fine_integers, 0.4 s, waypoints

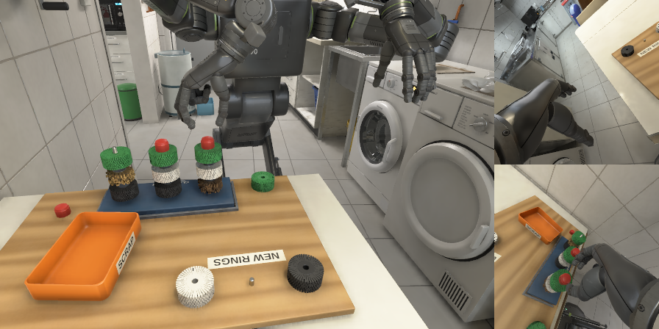R 466 -222 208, 0 0 -100, -7 -100 0, 41, tips 15 19 124, 24 74 125, 6 75 126, -10 40 66, -21 39 59. L 481 185 259, 0 0 -100, -100 0 0, 96, tips 15 12 123, 21 -106 124, 4 -106 125, -13 -107 122, -28 -104 102. Base. Camera 1025 -252 421, -85 18 -49, 20 98 1
46554,-22167,20807,31391,-1141,5,4077,1511,1900,12424,2382,7450,12506,608,7506,12553,-966,4023,6566,-2104,3917,5938,48121,18451,25895,22210,-22210,-19,9600,1505,1197,12309,2111,-10565,12424,396,-10619,12530,-1255,-10691,12154,-2811,-10439,10221,0,0,0

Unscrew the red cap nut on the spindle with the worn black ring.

46512,-22172,18456,31385,-1142,7,3492,1513,2128,12425,2382,7350,12506,607,7374,12527,-966,4023,6666,-2104,3917,6038,48129,18446,25889,22217,-22218,-22,9600,1503,1196,12309,2111,-10564,12424,395,-10617,12530,-1256,-10692,12153,-2811,-10438,10222,1,-5,0
